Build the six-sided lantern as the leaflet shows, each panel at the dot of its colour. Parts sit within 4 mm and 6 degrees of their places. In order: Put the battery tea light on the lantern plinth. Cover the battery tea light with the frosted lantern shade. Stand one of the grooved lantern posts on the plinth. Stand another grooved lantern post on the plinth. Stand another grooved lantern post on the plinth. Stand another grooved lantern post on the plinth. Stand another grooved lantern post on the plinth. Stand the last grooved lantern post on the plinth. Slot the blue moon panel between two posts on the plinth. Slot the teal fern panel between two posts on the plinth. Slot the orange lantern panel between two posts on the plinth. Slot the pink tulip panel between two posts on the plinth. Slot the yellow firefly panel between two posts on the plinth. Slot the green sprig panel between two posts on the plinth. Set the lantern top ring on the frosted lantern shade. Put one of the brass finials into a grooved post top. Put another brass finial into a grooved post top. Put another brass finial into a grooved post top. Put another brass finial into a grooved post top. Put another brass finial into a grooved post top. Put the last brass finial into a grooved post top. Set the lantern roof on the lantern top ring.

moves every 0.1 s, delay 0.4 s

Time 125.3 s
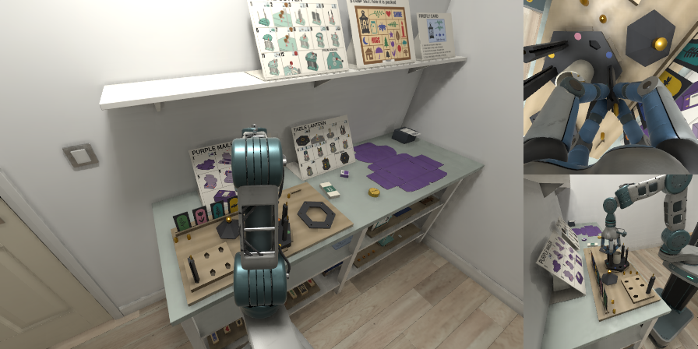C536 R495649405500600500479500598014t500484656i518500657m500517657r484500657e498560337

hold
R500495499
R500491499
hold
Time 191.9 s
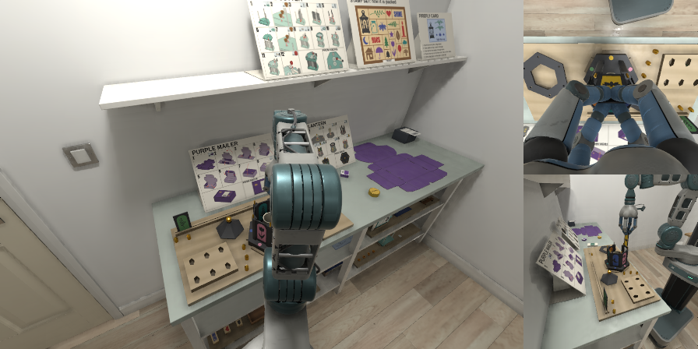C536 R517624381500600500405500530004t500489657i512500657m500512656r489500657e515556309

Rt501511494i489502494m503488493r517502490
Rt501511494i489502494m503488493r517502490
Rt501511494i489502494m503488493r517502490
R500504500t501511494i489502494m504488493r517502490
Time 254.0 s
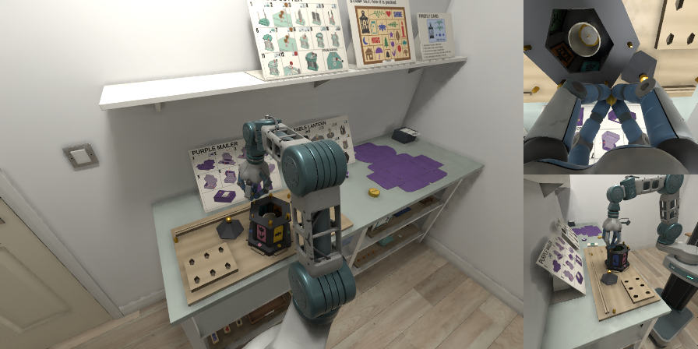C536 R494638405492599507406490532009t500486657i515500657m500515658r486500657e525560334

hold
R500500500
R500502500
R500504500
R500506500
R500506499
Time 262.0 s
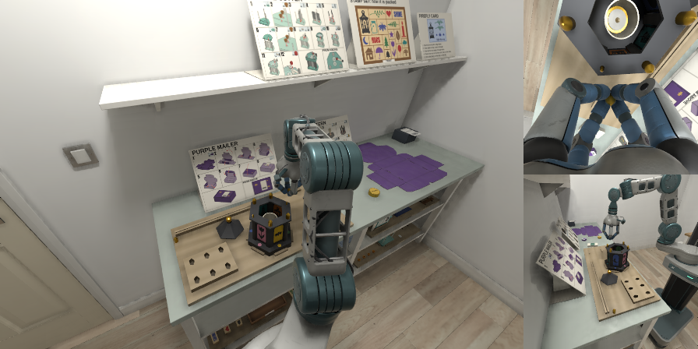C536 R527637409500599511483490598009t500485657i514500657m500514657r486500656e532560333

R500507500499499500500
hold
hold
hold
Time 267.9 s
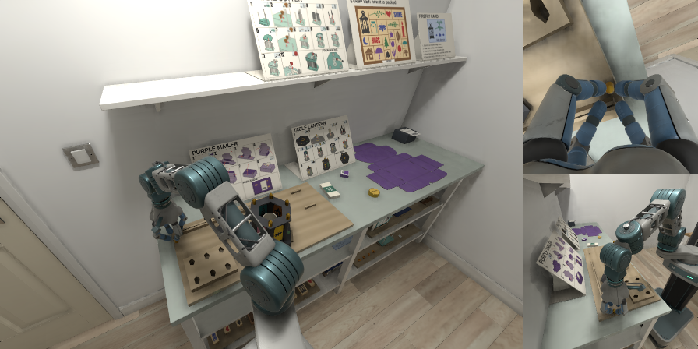C536 R415674389499600499424500565025t500478658i522500657m500522657r478500657e467579348

R500509500
hold
hold
Rt500506500i495500500m500496500r504500500
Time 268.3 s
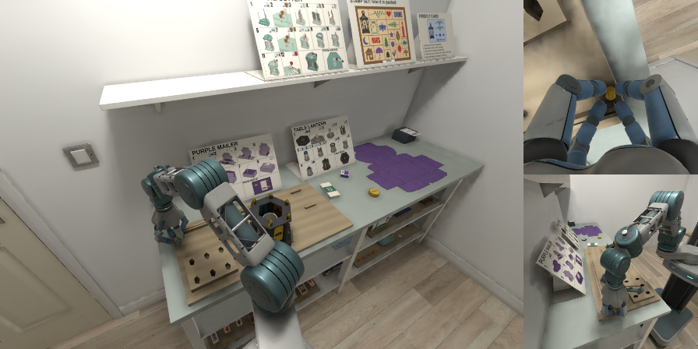C536 R415680389500600499424500564025t500478658i522500657m500522657r478500657e466581349

hold
Ri495500500m500495500r504500500
Rt500506499i495500500m500495500r504500500
Rt500506500i495500500m500495500r504500500
Ri495500500m500495500r504500500
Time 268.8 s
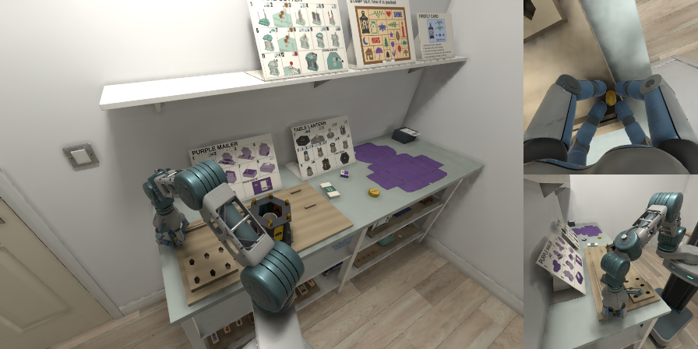C536 R415682389499600499423500564024t500479658i521500657m500522657r478500657e465582350

Rt500499500i499500500m500500499r505500500
R500501500t500503498i496500498m500495498r503500499
Rt500506496i491500495m500491495r507500496
Rt500510495i487500492m500486493r511500493
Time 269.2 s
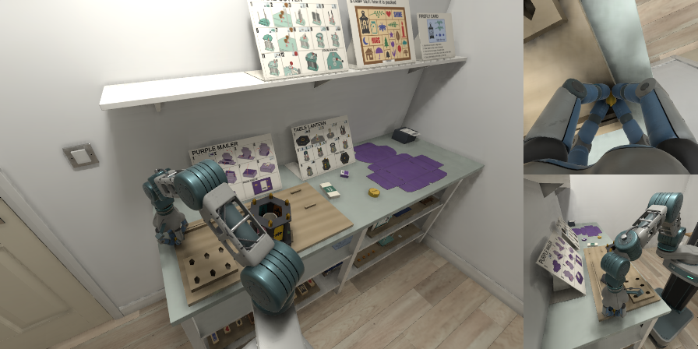C536 R415682389499600499423500564011t500486658i515500658m500517658r484500657e465582350

R500499500i487500493
R500492500
R501483500
R506474500
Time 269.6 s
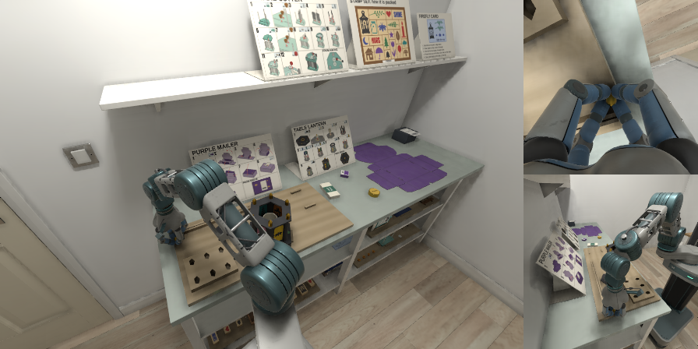C536 R415682389499600499424500564010t500487658i514500658m500516658r485500658e465582350

R514469500
R527468500
R538469500
R544471500
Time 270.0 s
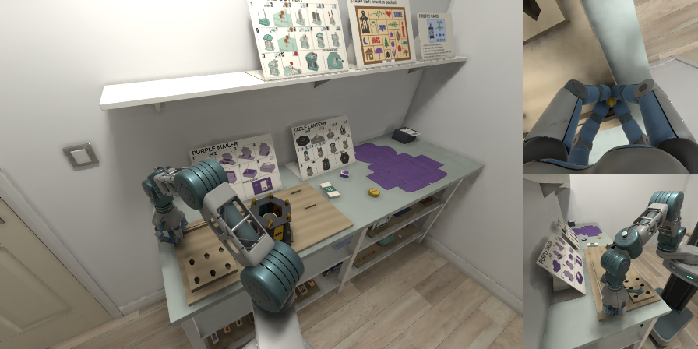C536 R416677389499600499423500564009t500487657i513500657m500515657r485500657e468579348

R545473500
R546475499e540485489
R546475499
R547475500
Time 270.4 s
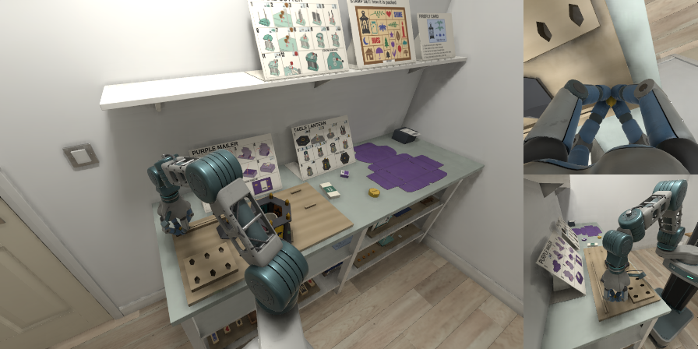C536 R428664388499600500423499564009t500487657i513500657m500515657r485500657e481570344

R546476499
R547477499
R548477500
R548479500
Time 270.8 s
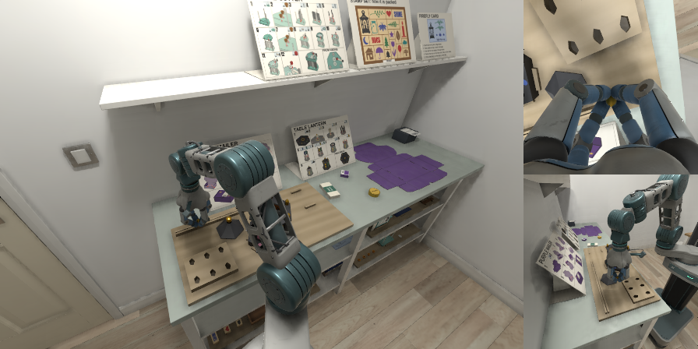C536 R447653388499600500424499564009t500487657i513500657m500515657r485500657e498563339

R548481500
R549483500
R547487499
R539495499
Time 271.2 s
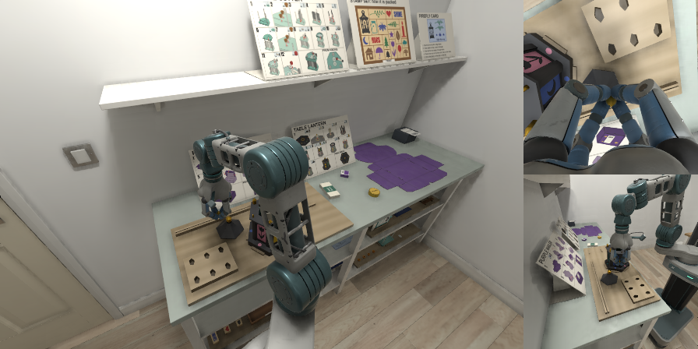C536 R468643388499600500423499564009t500487657i513500657m500515657r485500657e512559331

R529503500
R516510500
R507513500
R501509500
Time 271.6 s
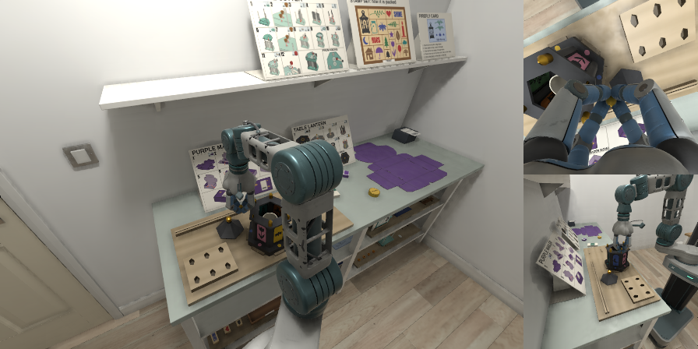C536 R485637387499600500423499564009t500487657i513500657m500515657r485500657e521557326

hold
hold
hold
R499500499
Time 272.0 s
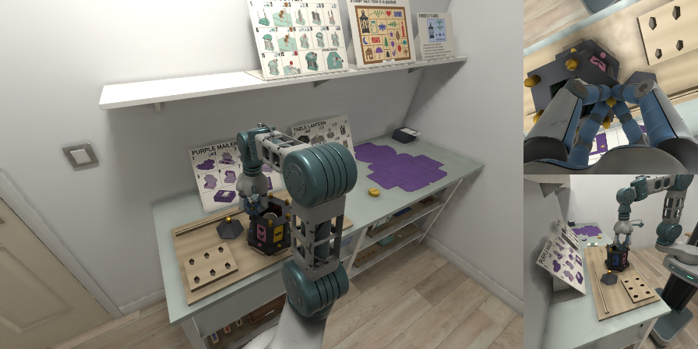C536 R494641387499600499423500564009t500487657i513500657m500515657r485500657e524557325

R499502498
R499503498
R499504499
R500505500
R500505500
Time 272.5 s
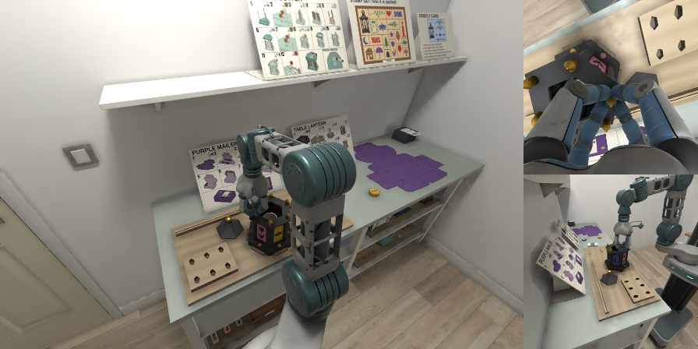C536 R494641387499600499424500564009t500487657i513500657m500515657r485500657e524557324

R500505500
R500504500
R500504500
R500505500
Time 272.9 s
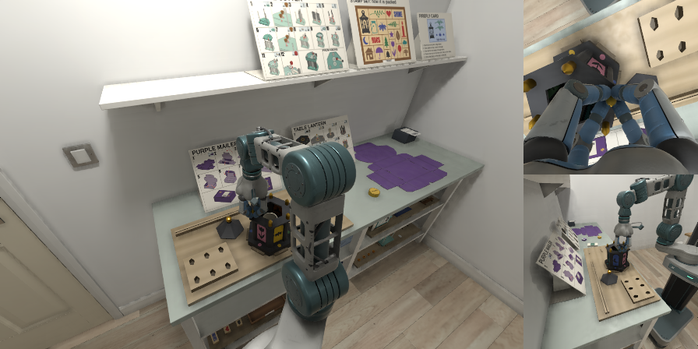C536 R494643386500600499423500564009t500487657i513500657m500515657r485500657e524557325

hold
hold
R500500500
hold
